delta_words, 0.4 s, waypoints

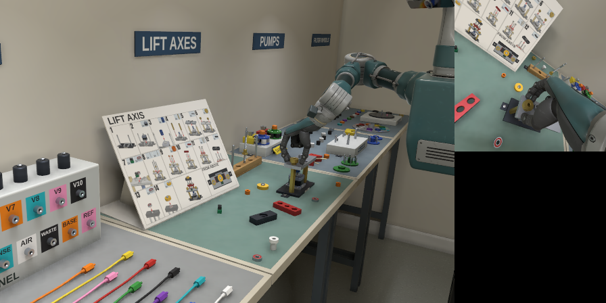R 226 387 1326, 1 100 0, -80 1 60, 32, tips 15 23 124, 24 71 125, 7 70 125, -10 40 65, -21 39 58. Base. Camera 504, 1 27 96, 100 -5 0

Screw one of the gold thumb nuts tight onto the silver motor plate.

R left 1 up 5 away 1 tipnear 1 ccw 29 close 1t500500500i500500500m500500500r500500501l501500501 B500500500
